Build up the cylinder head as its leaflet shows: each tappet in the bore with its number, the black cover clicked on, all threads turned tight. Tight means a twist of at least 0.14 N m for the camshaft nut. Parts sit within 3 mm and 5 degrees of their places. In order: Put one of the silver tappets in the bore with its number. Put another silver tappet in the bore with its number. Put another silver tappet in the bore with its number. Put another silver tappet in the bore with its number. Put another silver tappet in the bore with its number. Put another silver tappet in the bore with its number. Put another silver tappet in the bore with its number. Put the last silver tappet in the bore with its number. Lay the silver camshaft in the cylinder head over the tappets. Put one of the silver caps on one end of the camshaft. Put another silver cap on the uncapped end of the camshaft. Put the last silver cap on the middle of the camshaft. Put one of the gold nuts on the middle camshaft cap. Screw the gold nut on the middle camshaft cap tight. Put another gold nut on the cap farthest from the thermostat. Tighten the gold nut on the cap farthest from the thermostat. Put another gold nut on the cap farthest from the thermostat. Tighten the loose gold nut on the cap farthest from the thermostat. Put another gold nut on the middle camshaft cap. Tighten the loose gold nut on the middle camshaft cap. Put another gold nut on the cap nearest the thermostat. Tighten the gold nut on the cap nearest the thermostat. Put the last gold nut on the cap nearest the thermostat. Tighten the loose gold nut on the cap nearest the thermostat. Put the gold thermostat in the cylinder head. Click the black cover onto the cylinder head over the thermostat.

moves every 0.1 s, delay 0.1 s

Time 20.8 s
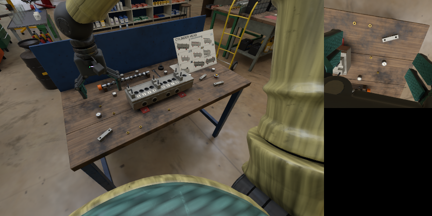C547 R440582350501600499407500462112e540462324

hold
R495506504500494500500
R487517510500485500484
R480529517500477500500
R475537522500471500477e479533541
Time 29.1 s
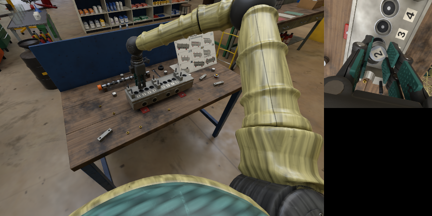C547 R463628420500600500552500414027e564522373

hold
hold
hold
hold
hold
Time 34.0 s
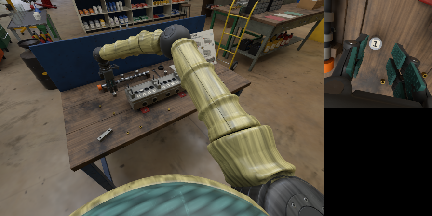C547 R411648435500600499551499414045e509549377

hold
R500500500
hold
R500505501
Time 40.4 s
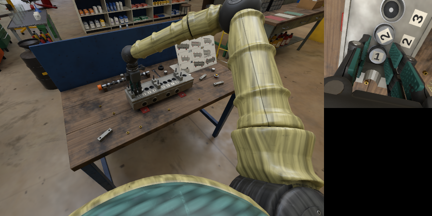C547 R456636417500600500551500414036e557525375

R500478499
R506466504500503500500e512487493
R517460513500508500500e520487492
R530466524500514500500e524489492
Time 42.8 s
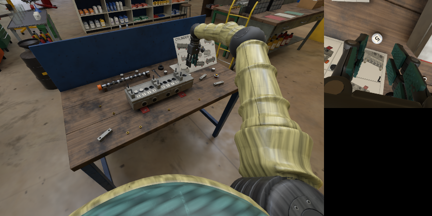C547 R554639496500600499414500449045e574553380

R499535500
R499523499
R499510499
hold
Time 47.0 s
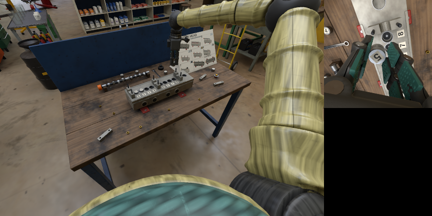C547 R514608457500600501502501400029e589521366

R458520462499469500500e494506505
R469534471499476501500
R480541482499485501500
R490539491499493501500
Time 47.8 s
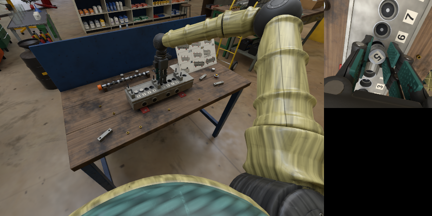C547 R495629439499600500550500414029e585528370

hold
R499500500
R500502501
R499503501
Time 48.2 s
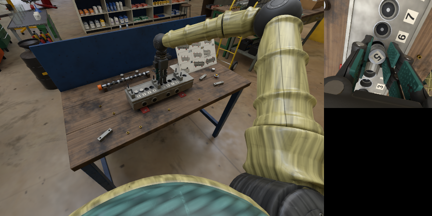C547 R495630439499600500550500413029e584528371

R499504500
R499504500
R500505499
R500505499
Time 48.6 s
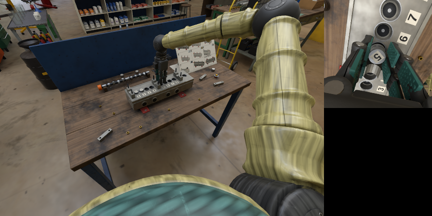C547 R495631440499600500550500413029e584528371

R500504499
R499504500
R499505500
R500504500
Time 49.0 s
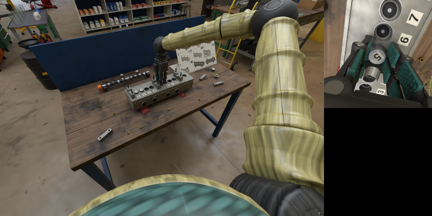C547 R495634439500600500550500413029e583529372

R500504500
R500504500
hold
hold
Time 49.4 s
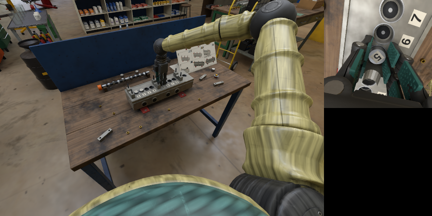C547 R495636439499600500550500413029e583530372

hold
R499500500501500499510
R499500500501500499507
R499499500500500500500
R500499499
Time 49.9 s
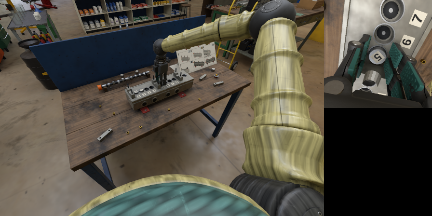C547 R495636440500600500550500413036e583530372

R500492499
R500478499e505494496
R496470509
R491473525500500500503
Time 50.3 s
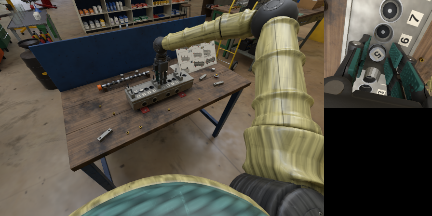C547 R495630440499600500550500414036e583527371

R486487542500499499508
R483506552e459520517
R482519555e454531520
R483528554e450537519
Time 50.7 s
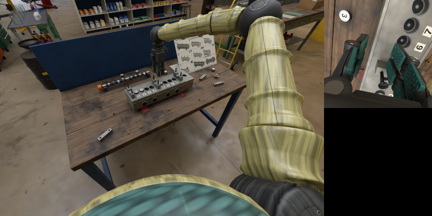C547 R490625456500600499551499414044e572531375

R484533546e453540516
R487539535e462541512
R492538523502500500503
R497534511
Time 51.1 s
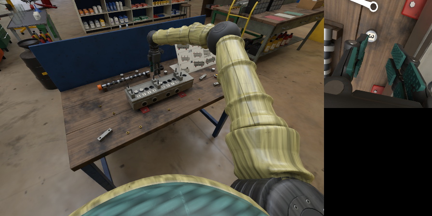C547 R483639475500600498551499414044e552548382

R499523503
hold
R500501499
hold
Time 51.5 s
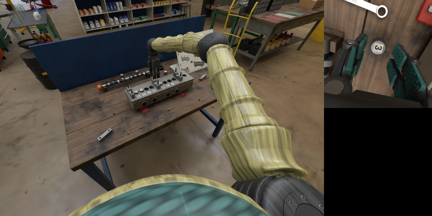C547 R482650478500600500551500414047e547555384

hold
R500500500
hold
hold
R499508499
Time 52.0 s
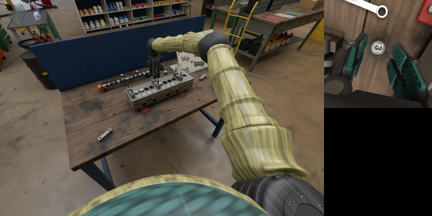C547 R482650478500600500551500414047e548555384

R499515499
R500517499
R500513500
R499507500
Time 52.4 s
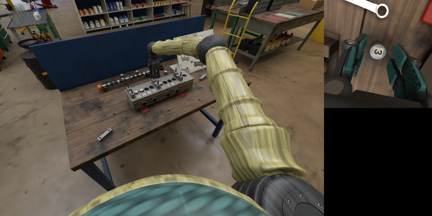C547 R482656478500600500551500414047e547559384

hold
hold
R500499499501500500476
hold
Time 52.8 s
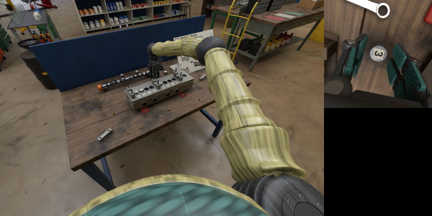C547 R482657478500600501551501414047e547559384

hold
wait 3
R500500500500500500495
hold
hold
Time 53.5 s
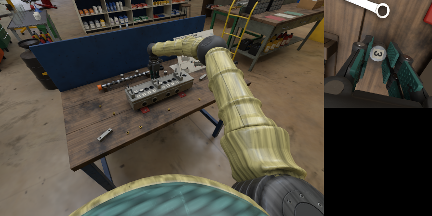C547 R482657478500600501551501414027e547559384

R500491499
R499480499
R499467497e506482498
R498459492e510477497
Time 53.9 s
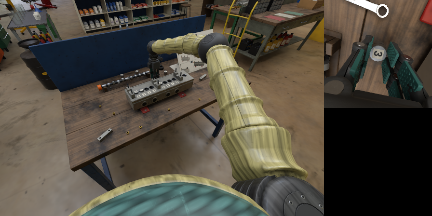C547 R482649478500600501551501414027e548554383

R497452484e516468494
R495449475e518462492
R492450466e521461490
R491455459
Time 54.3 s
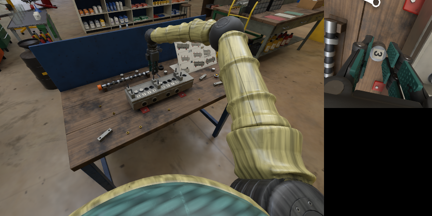C547 R480628468500600502551501414027e557538380

R490461455
R489465451
R488470447e518471486
R488476446e518476487
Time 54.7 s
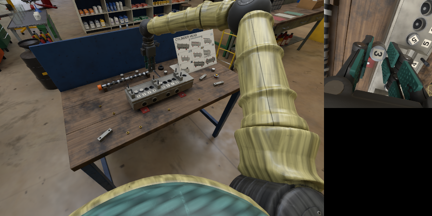C547 R476613447500600502551502414027e566522373

R488494446e513483490
R489512450e508491494
R492531465e502503501
R496540482e497511506
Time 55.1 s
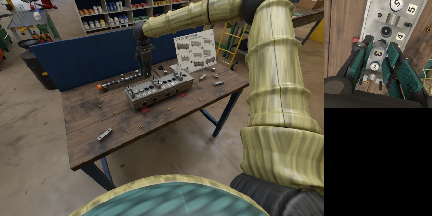C547 R472614429501600502551501414027e570517370

R498539492e496515508
R499528498
R500514499
hold
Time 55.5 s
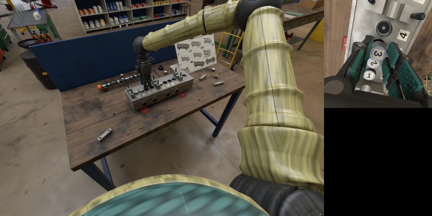C547 R471629425501600501551500414027e569522372

R499499499
hold
hold
hold
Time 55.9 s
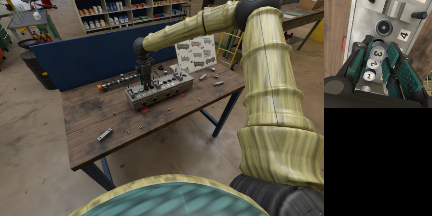C547 R471629425500600501551501414027e569523373

R500500499
R500502499
R500504499
R500505499
R500505499
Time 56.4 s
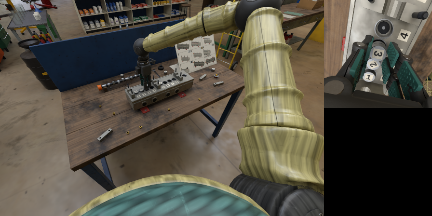C547 R471630425500600501551501414027e568523373

R500504500
R500504500
R500505500
R500505499
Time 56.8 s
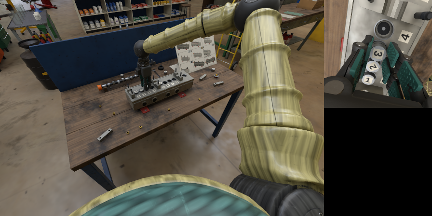C547 R471632425500600501551501414027e568524373

R500505500
R500504500
R500504499
R500503499
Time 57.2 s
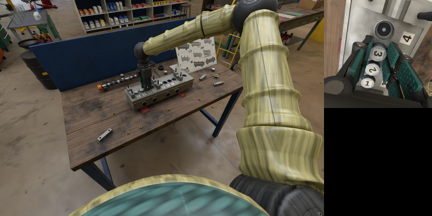C547 R471635425500600501551501414027e568525374

hold
hold
R500501500499500500510
R500501500499500500509
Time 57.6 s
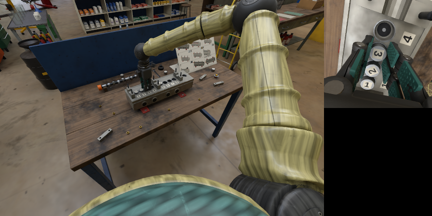C547 R471636425500600501551501414027e567525374

hold
hold
R499494499
R499485499
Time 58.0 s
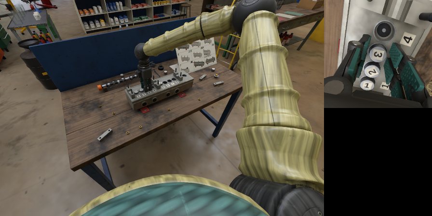C547 R471636425500600500551500414036e567525374

R500483499e504494497
R500491499e503499499
hold
hold
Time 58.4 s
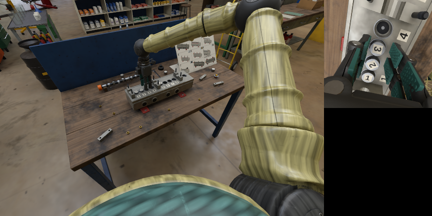C547 R471631425500600500551500414036e569523373

R499499500
hold
hold
hold
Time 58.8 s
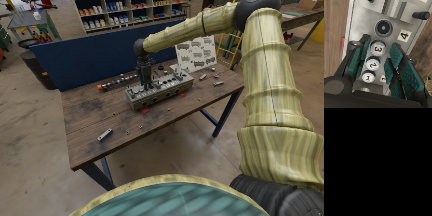C547 R471631425500600500551500414036e568523373

R500499500
hold
hold
hold
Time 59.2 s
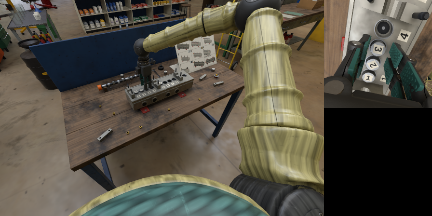C547 R471630425500600500551500414036e569523373

hold
hold
R500499499e501502499
Re502505498
Re502507497
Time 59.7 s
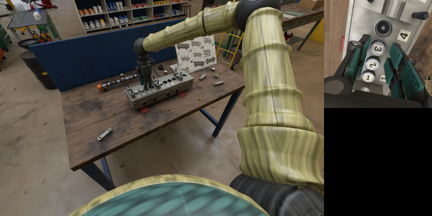C547 R471629425500600500551500414036e569523373

Re502508496
Re502510496
Re503511496
Re503511496
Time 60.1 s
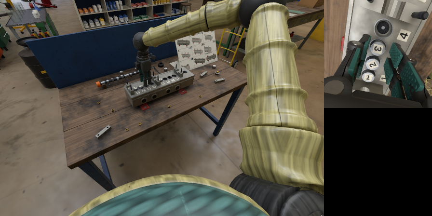C547 R471622425500600500551500414036e570519371

Re502511496
Re502511496
Re502511496
Re501511496
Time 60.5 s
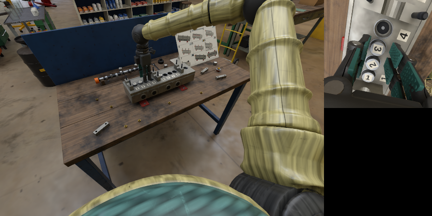C547 R471614425500600500551500414036e571516370

Re501512496
R499500499e501510497
Re501507498
hold
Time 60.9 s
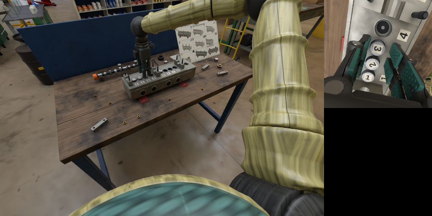C547 R471607425500600500551500414036e572513368

Re500502499
hold
hold
hold
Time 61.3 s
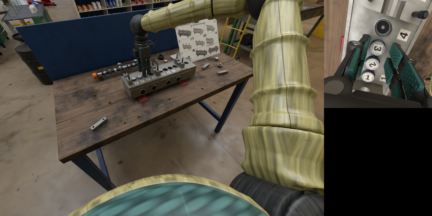C547 R471605425500600500551500414036e572513368

hold
hold
R498500498 B502500498
R497500495 B504500495
R496500493 B506500492
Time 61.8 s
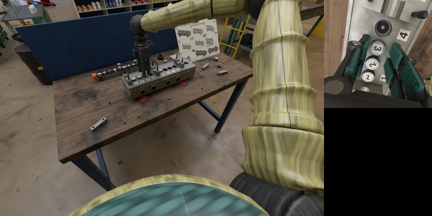C547 R471605425500600500551500414036e571513368

R496500491500499500500 B508500489
R493500489500498500500 B510500486
R490500487500498500500 B511500484
R487500485500497500500 B513500482
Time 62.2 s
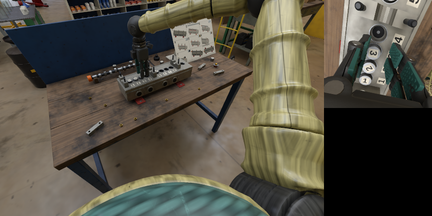C547 R468605419500600500553500415036e570511367

R485500482500497500500e494499501 B514500480
R483500482500497500500 B515500479
R482501481500497500500 B516500479
R479500479500496500500 B516500478
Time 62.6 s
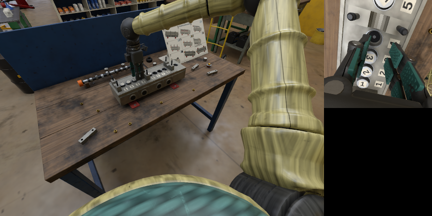C547 R462606413500600501556500417036e567510367

R479499479500496500500 B515500478
R479499480500496500500e487498501 B514500480
R479500480500496500500 B514500482
R479501482499496500500 B512500484
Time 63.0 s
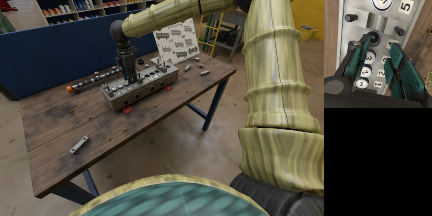C547 R453605404501600501561500421036e561508367

R480500484499497500500 B511500485
R484499486500497500500 B509500488
R486499489500497500500 B507500491
R487500491500498500500e492502501 B505500494
